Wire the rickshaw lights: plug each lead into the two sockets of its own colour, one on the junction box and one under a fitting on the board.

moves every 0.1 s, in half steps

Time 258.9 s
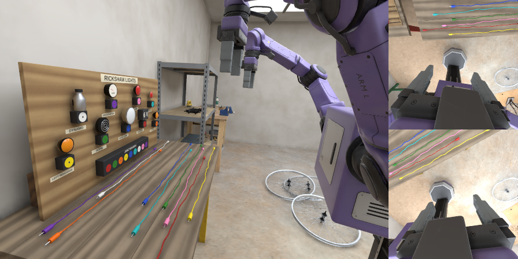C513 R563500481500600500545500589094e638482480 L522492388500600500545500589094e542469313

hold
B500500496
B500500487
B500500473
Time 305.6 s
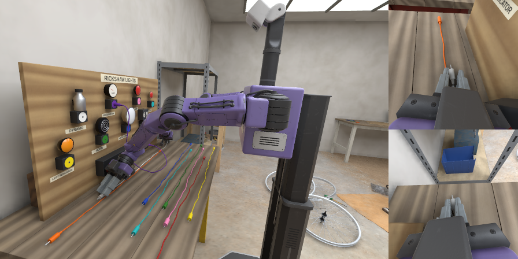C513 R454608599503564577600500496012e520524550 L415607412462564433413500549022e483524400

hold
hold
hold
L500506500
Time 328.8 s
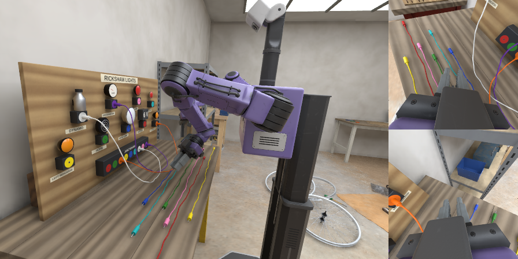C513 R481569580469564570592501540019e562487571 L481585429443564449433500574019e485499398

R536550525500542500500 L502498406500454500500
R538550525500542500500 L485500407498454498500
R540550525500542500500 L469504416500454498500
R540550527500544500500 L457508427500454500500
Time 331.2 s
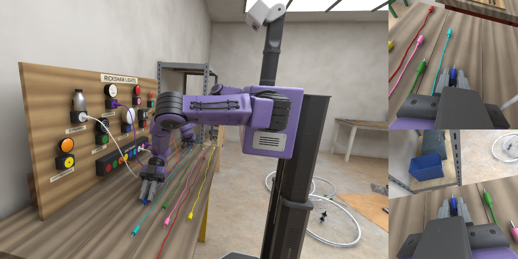C513 R499608592516564575598500478022e540508568 L458608406488564424401501516022e482520385

R500502500500500500478 L500502500500500500478
hold
hold
hold
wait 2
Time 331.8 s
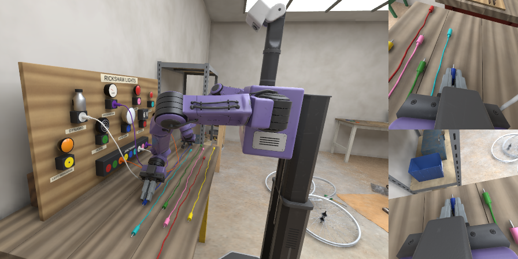C513 R499608592517564575598500478012e540508568 L458608406488564424401500516012e482520385

R496476499 L500482502
R493450495498498502500 L501462504502502500500
R485424476494492509500 L503440516505510503500
R478416453489484518500 L507434527507520505500
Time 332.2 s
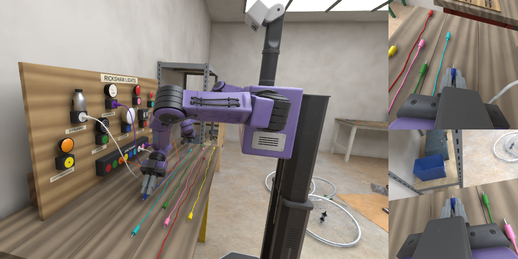C513 R497599589512566574598503481012e543503569 L458601407485565426402499519012e482516383

R468426433485478525500 L513442542510528508500
R462446424481474528500 L514458552512532508500
R457464419480474531500 L514474560512534508500
R453472416480472531500e542506518 L515484564512536508500
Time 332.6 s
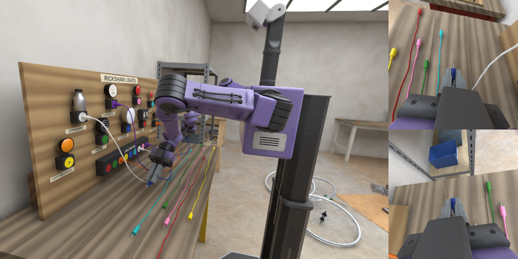C513 R490590576488574566598519495012e553498572 L461594417468569435408493538012e482508383

R454476413480474533500 L517490566512536510500
R454474411480472533500 L520494567514536509500
R453474409480472533500 L520498567514534509500
R453474409480472531500 L520498567512536508500
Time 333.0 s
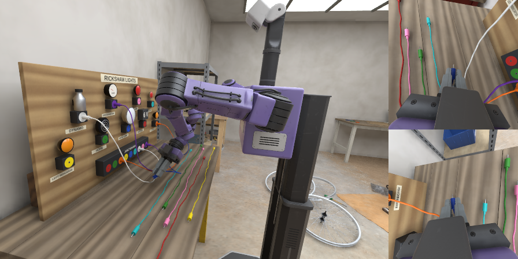C513 R482585560463577552592539508012e558499575 L464593429451571450419484556012e482507387

R453476409480472531500 L520498567512536508500
R455476409478472531500 L518498570512536508500
R457474409478472533500 L516498570514534507500e500506518
R457472409478472533500e505520505 L514498571514536509500e500508518
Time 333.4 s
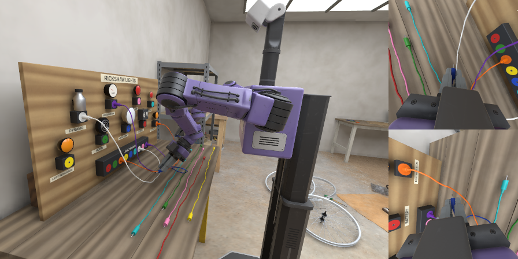C513 R474580543441573534580557516012e560501576 L467592442438572468434475571012e483506392

R457472409480472533500e496516503 L510498571514536509500
R457472409480472533500e492518500 L504498573514536509500
R457470409480472533500e485516497 L495498575512536508500
R457470407480472531500e481518498 L486498572512536508500
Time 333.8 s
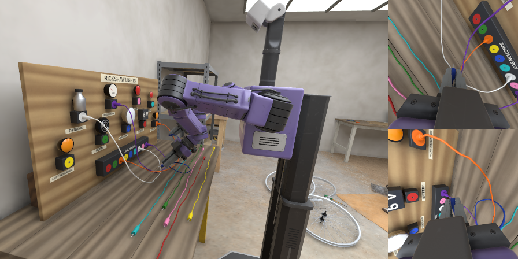C513 R466575527423562515564574521012e559504576 L467592455429570488453466582012e483508395

R459470406480472531500e475518495 L475498568512536508500
R459470406480472531500 L466498564514536509500
R459470406480472533500 L454498556514536509500
R459468406480470533500 L447498549514536509500
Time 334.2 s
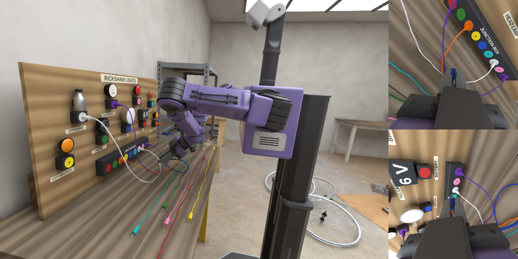C513 R459569510412547494545587520012e553507575 L461592466425566510474457587012e482510394

R461468408478470533500 L443498542514536507500
R460468410478472533500 L440498535514536507500
R458470411480472533500 L438500529514536509500
R452470414480472533500 L435500523514536509500
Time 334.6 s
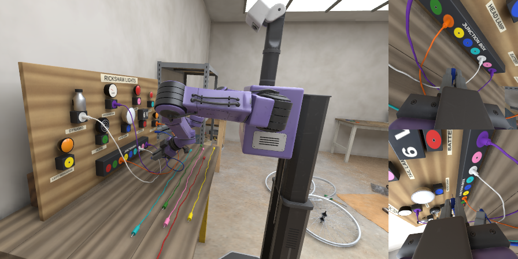C513 R451563494407527473524596514012e546512572 L451592473426560532496449586012e482513386

R443470418480472533500 L433500522512536510500
R435472427480472531500 L431500520512534508500e501530453
R417480443483478526500 L426500519509528506500
R407488464487484519500 L424500517507520505500
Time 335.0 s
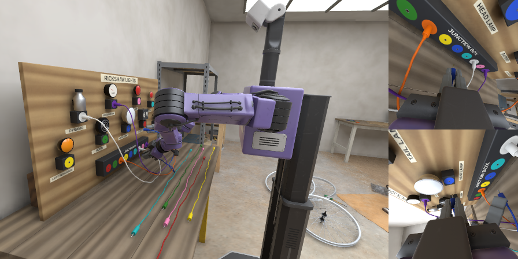C513 R439558482410506457505600505012e537520567 L438591477432554549515444582012e482517379

R413496485492490512500 L432500516505510503500
R433502499 L447502511
R460504506 L471500506
hold
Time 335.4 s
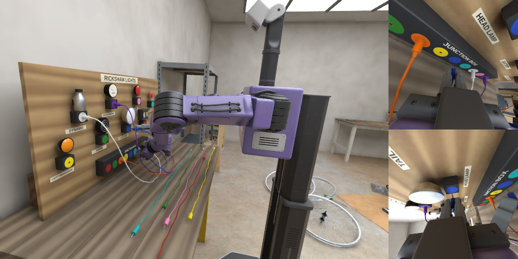C513 R427558481411502454501600503012e531524561 L430592479433553552518443580012e482519380

L498498498
hold
hold
hold
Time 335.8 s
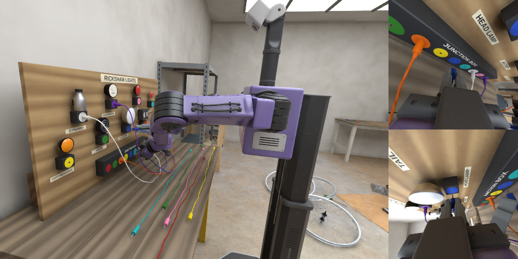C513 R427558481411502454501600503012e530524561 L429592479433553552518443580012e482519380

hold
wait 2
R492500502 L492500502
R482498504 L483500505
R475498505 L475500507
